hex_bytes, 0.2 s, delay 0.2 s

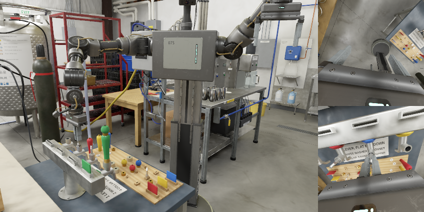R -381 426 976, 0 100 0, -76 0 65, 8. L 392 -16 773, 0 100 0, -95 0 31, 110. Base. Camera 655, 0 26 97, 100 -1 0

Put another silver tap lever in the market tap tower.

8017FE832800800800FFF800800800800800800000800800800
